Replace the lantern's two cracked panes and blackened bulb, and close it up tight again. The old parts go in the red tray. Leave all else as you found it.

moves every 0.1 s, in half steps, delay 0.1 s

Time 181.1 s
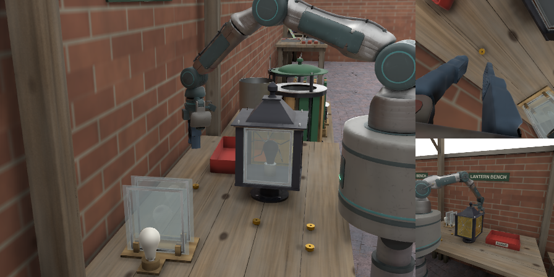C517 R486640647501600500519499402034e548515608

R496606499502524502500
R498592498502518502500
R500568498
R500544498500504502500
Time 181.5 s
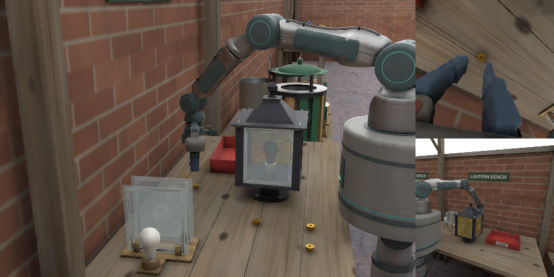C517 R485660647500600500506500400034e545530610

R502520498
hold
hold
hold
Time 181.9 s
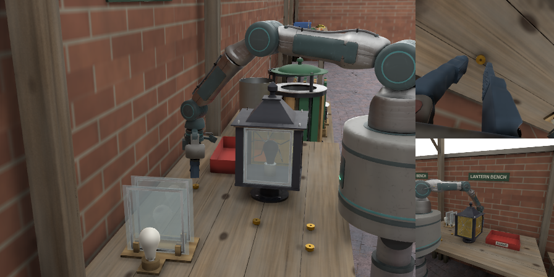C517 R485663647500600499506499400034e545533610

hold
R500514496500516500500
R500534494500530500500
R502550492500532500500
R500550496502524500500
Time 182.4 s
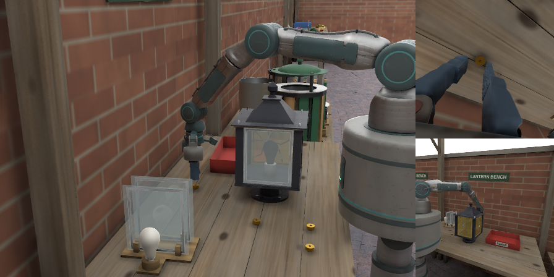C517 R485668646500600499492499400034e544538610

R502540500502514500500
R503526504
R503510504
hold
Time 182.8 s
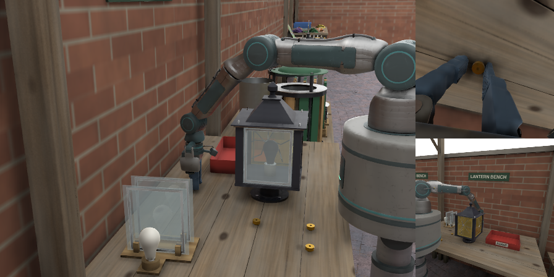C517 R485675647500600500484500401034e544545611

hold
R502496498500500500485
hold
hold
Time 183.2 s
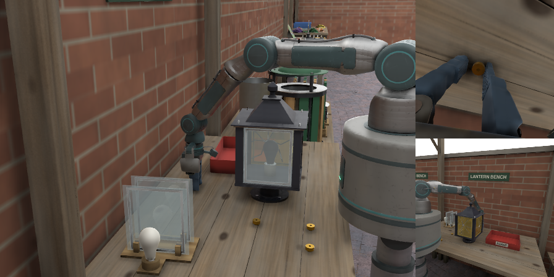C517 R485675647500600500484500401027e544545611

hold
hold
hold
R502482498500500500494
R501464496
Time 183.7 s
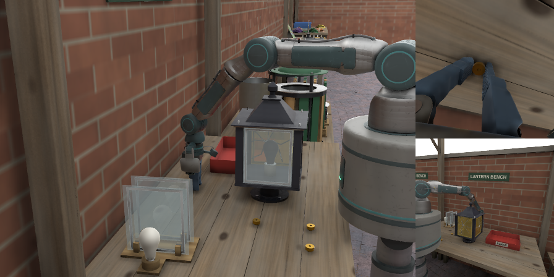C517 R485675647500600500484500401024e544544611

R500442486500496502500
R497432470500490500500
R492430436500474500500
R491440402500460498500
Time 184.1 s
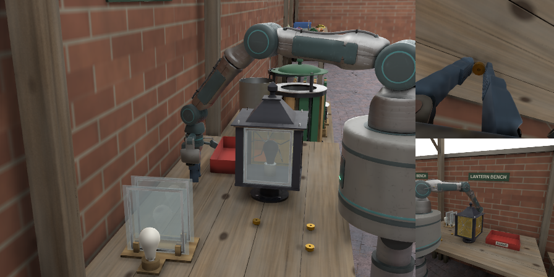C517 R484663641499600500492500400024e543530607

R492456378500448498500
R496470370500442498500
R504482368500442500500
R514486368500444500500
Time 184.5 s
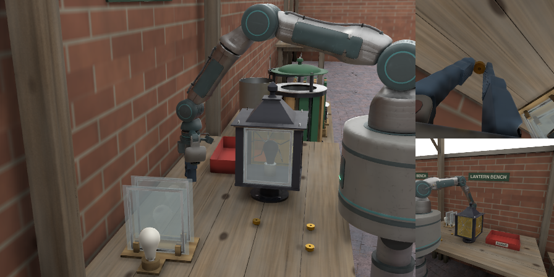C517 R483656616500600501530501405018e540517594

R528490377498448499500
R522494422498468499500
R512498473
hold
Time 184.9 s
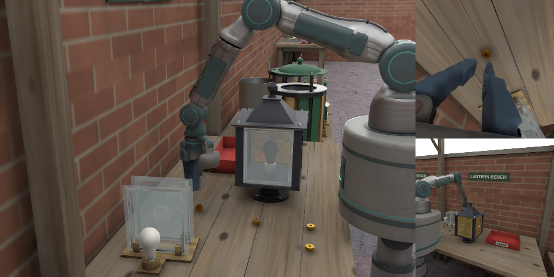C517 R487655599500600501552501415018e539511584

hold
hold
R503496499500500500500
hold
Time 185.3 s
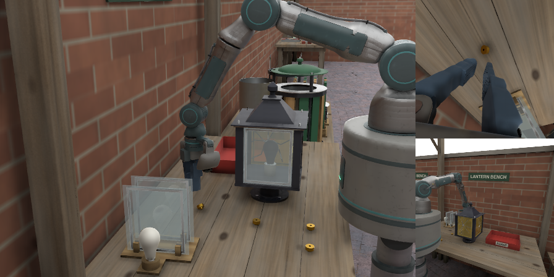C517 R487655600500600500552500415018e539512585

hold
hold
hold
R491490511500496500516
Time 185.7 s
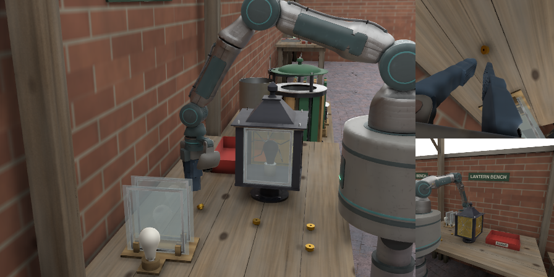C517 R487655600500600500552500415018e539512585

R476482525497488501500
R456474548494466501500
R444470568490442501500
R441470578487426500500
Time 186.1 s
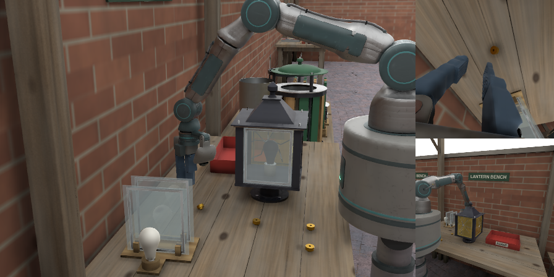C517 R479651608501600496570497428034e539515590

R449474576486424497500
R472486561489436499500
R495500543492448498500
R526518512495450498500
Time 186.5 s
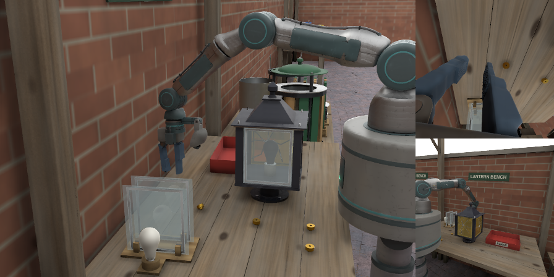C517 R472649621506599488594490467034e539528598

R550534484494440496500
R570548459492422492500
R581556445490406487500
R580558439492406484500
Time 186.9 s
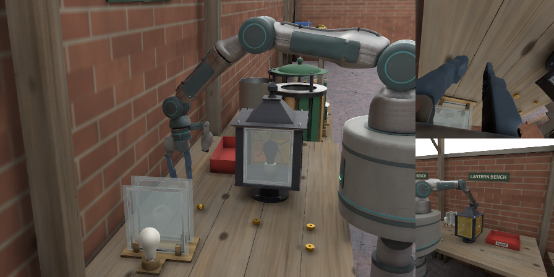C517 R482656617515598488598486510034e538529597

R570554443494420487500
R551542456499448491500
R535526470500476496500
R517512487
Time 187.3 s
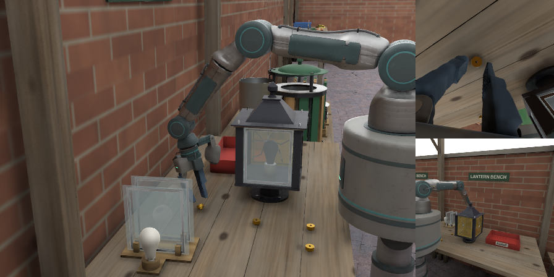C517 R495667606528596495580479556034e535531590

R508502495
R503498499500500500500
hold
hold
R500500500
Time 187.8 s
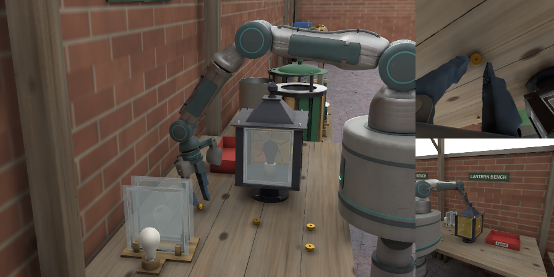C517 R496668606528596495580479556034e535531590

R500504500
R501506498500498500500
R503508499
R503508499
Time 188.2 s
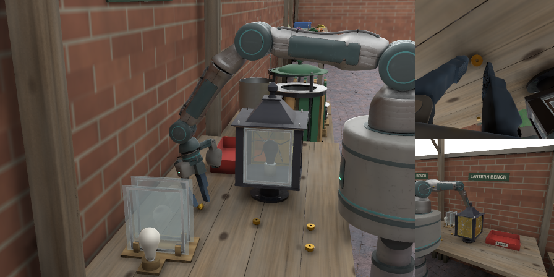C517 R496669606528596496579479557034e535533590

R503508499
R501508498499498502500
R501508498
R501508498
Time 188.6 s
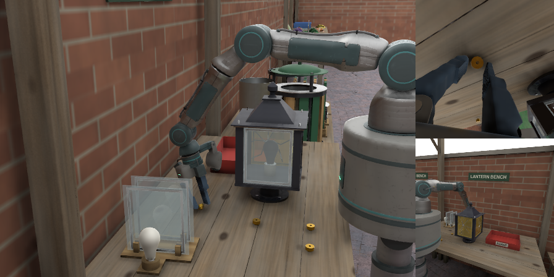C517 R496672606528596495579480558034e534535590

R501508498
R503508499
R503508499
R503508499
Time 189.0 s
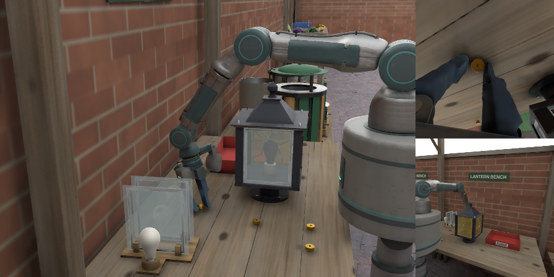C517 R496674606528596495579480558034e534537590

R501508498
R503496499
hold
hold
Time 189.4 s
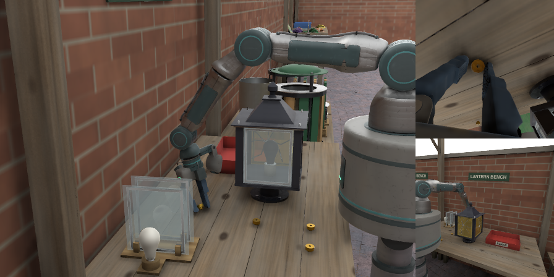C517 R495674606528596495579480558034e534537590

hold
hold
hold
R498498499
R495498497500500500494
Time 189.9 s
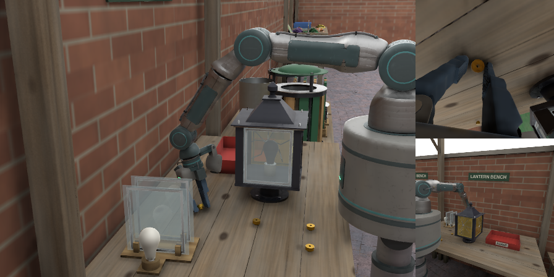C517 R495674606528596495579480558034e534537590

R498502496
R499504497
hold
hold
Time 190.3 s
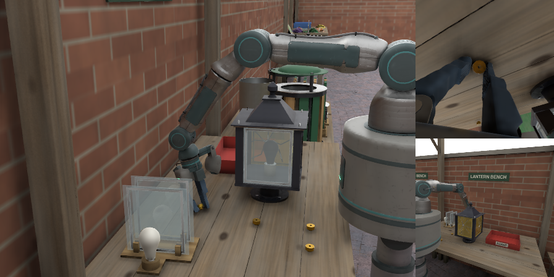C517 R495674605528596495579480558028e534538590

R503500499500500500493
hold
hold
R504500501
R504500501503500499496
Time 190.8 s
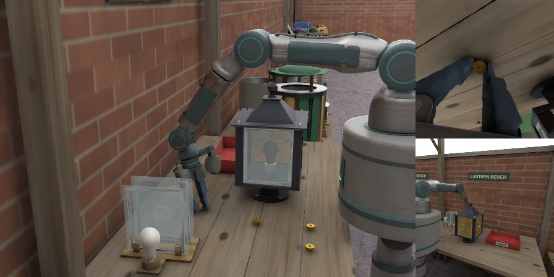C517 R495674605528596495579480558024e534538590

hold
hold
R503486499
R503470499
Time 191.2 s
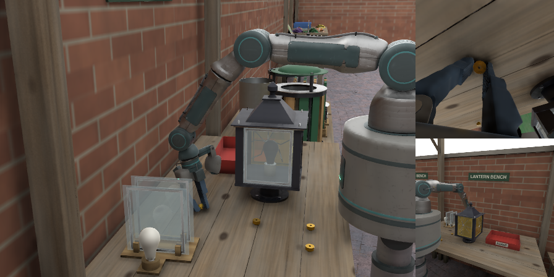C517 R495674605528596496579479558023e534537589

R498452499
R492440497
R483430493
R479424488502502501500
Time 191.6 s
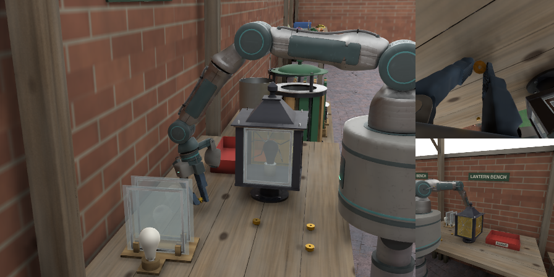C517 R494665605528596496579479558023e535529588

R479424481503502502500
R480424475505502503500
R492428464507504504500
R503434454507504504500
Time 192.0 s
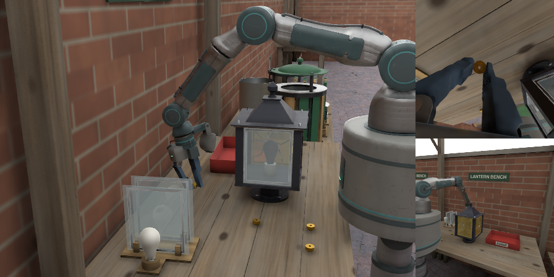C517 R489650601526597499580479556023e536516583

R520446446508504505500
R531460442508504505500
R543474442510504506500
R550486441512506507500
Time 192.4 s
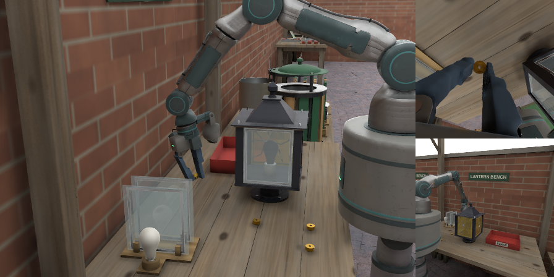C517 R493641590522598504583479552023e540502574

R555496442512506507500
R555502444514506508500
R555508446514506508500
R557514447516508509500
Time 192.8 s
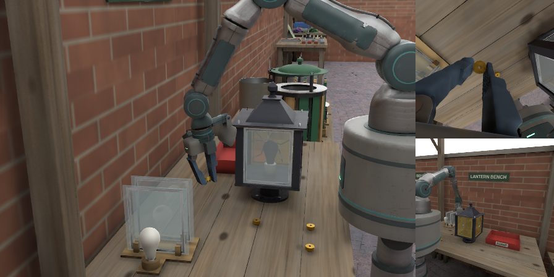C517 R504640579516598513586480547023e543495565

R555518448518508509500
R555522450518508509500
R552526450520508510500
R552530452522510510500
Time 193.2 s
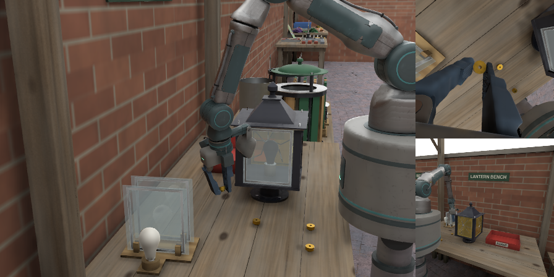C517 R515645568511596524590480540023e543494552

R551534453524510511500
R547536453523510512500
R544540454523510512500
R542544455524510510500
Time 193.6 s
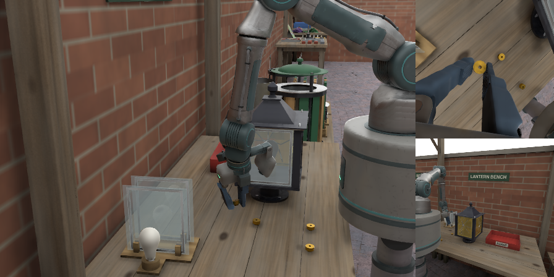C517 R523651560505593537593482532023e541499540

R536550456522510509500
R530554458519508507500
R522554467513506507500
R514554477
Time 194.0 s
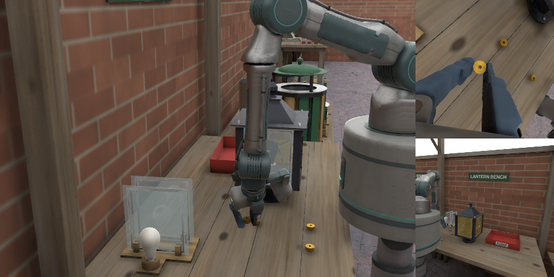C517 R531663550502585552596483523023e540515520

R508546488
R503536497500500500500
R502518501
hold
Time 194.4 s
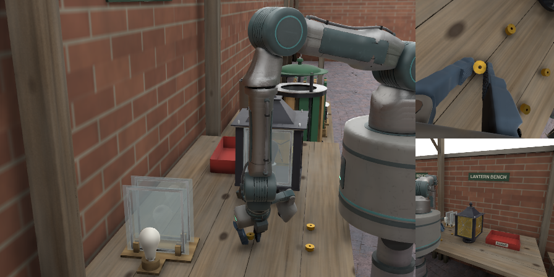C517 R532672547502584554596484522023e539523517

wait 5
R501498503
hold
R503498503
hold
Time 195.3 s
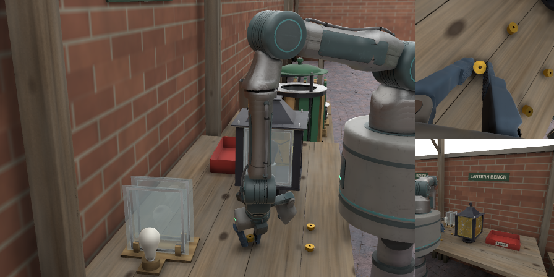C517 R532672547502584554596484522023e539523517

hold
hold
R502500501
R502502501
R502506501
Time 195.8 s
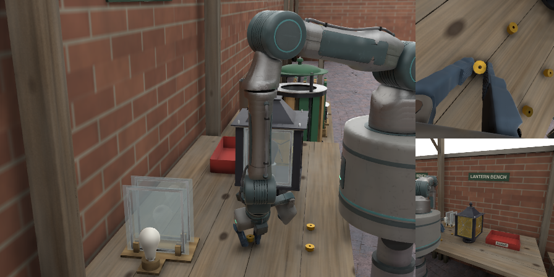C517 R532673548502584554596484522023e538524517

R502506501
R502506501
R502498501
hold
hold
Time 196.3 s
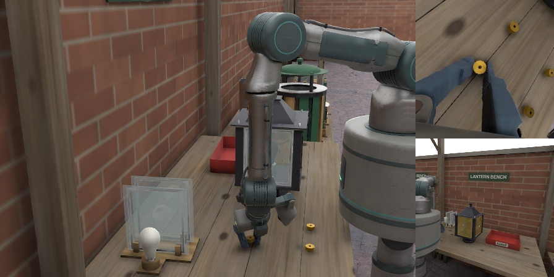C517 R532673547502584554596484522023e538524517

hold
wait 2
R501498503500500500511
hold
hold
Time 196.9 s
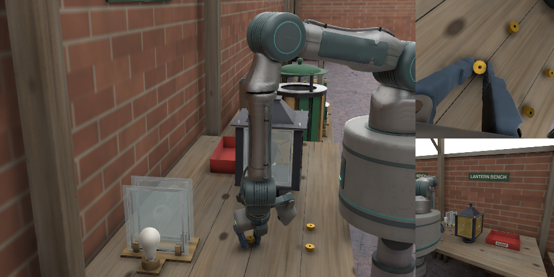C517 R532673548502584554596484522027e538524517

R502498501
hold
hold
hold
R506500502
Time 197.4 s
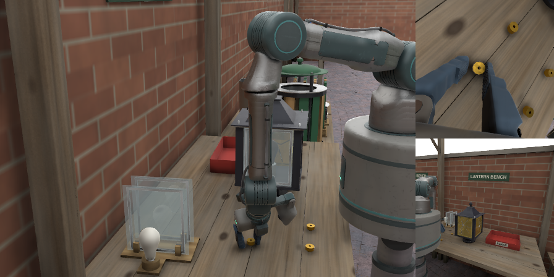C517 R532673547502584554596484522033e538524517

R508500502
hold
hold
R506480502
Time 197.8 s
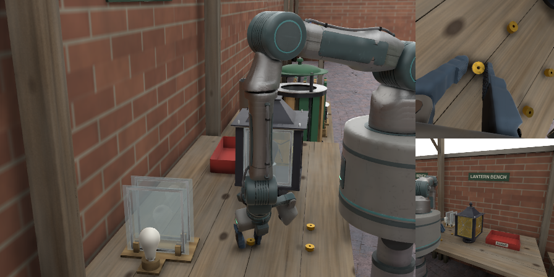C517 R532673548501584554596485522034e539524517

R505458504500500500513
R505424504500502500500
R506402508498504499500
R508384513496510501500
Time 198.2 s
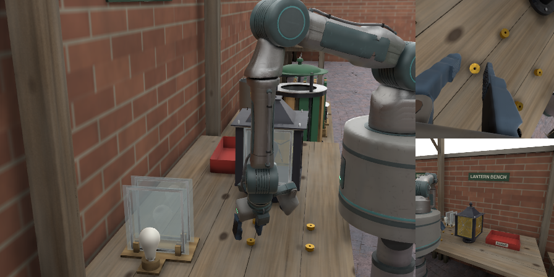C517 R533660548502585553597485521047e542511519

R511380524494516500500
R516380533492522500500
R518382544490526500500
R522386551487528502500
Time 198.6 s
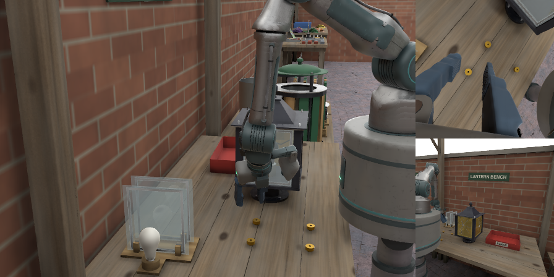C517 R535636554508588547599486509047e551487531

R526390558488530502500
R526394567488532503500
R525398571488532503500
R527402576488534504500
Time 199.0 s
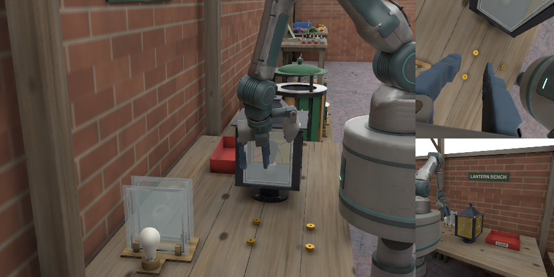C517 R539615567515592536599488489047e566468548

R528404576486534505500
R527406579487536508500
R527408582487536509500
R525410584488538509500
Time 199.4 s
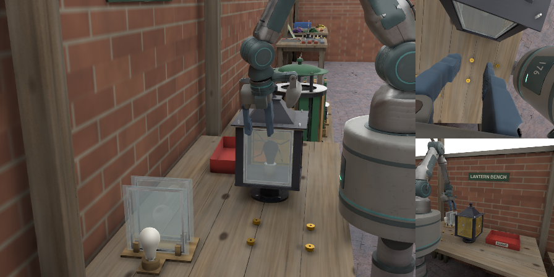C517 R545597582517596522594491466047e586455562

R523410585489540510500
R523412586490542513500
R525414586491542514500
R524416588491544515500
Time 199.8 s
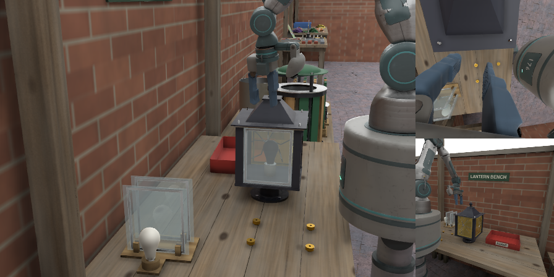C517 R549579600513599509581495441047e604449567

R523418592492544516500
R524426595495542515500
R525436595496538513500
R524460586497526510500
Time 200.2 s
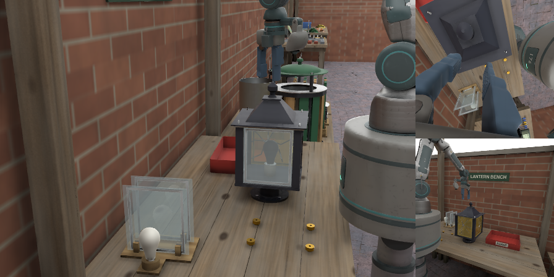C517 R553564618503600501560498420047e614447569

R521486573500516507500
R514512546
R506524523503504499500
R504520505
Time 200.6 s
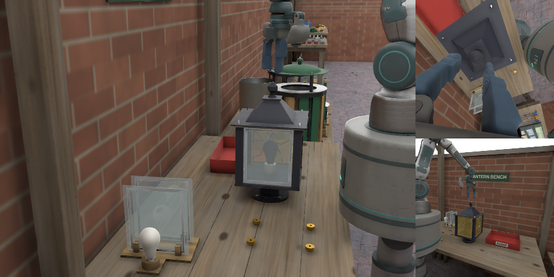C517 R556564629500600499554500416047e613448573

hold
R502498497
hold
hold
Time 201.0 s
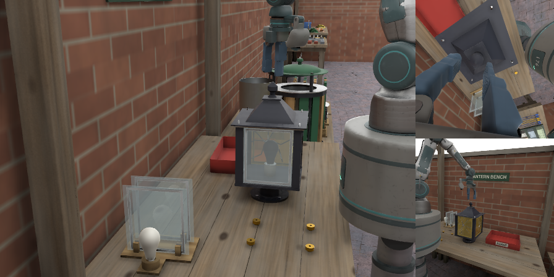C517 R556566630500600500554500416047e612448574

hold
hold
R502498497
R501498494
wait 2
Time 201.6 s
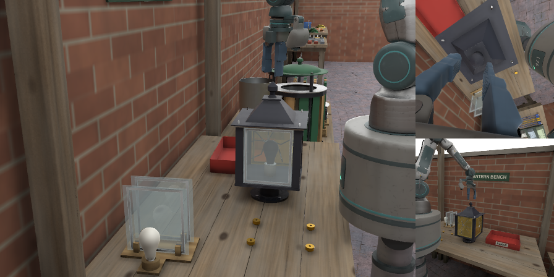C517 R556566629500600500554500416047e612448574

hold
R501516498
R501534498
R501546498
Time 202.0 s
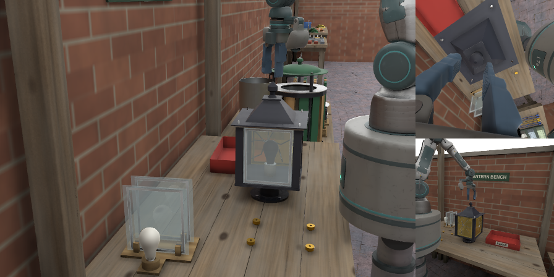C517 R556569629500600500554500416047e610449575

R501544498
R503544499
R503542499
R499532502
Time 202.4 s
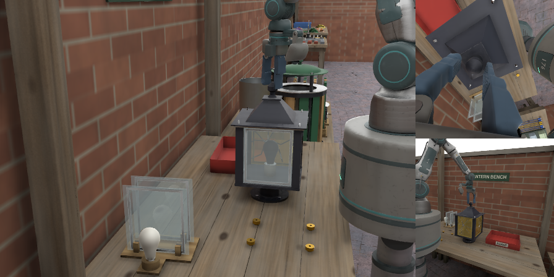C517 R556579630500600500554500416047e606451580

R497520505
hold
R500500500
hold
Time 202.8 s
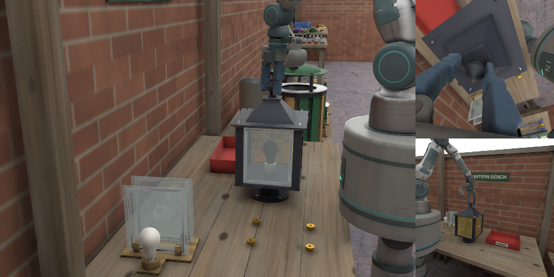C517 R555582631500600500554500416047e604452582

R501498498500500500480
hold
hold
hold
hold
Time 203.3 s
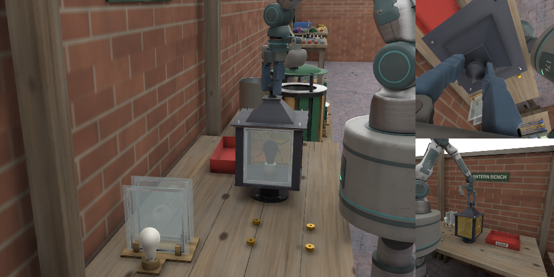C517 R555582631500600500554500416033e604452582

hold
R501492498502500501493
hold
hold
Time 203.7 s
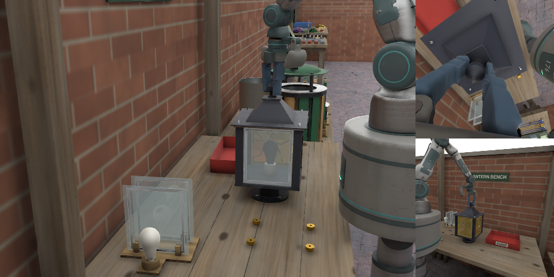C517 R555582631501600499554499416032e604452582

R500494496501498503504
R500490496
R501474498502500501500
R501456498
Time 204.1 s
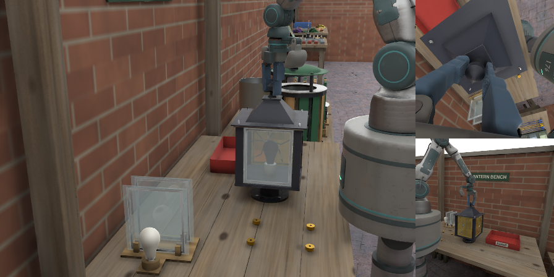C517 R555582631500600499554499416032e605451582

R501440498
R503428499
R509422513
R517426530
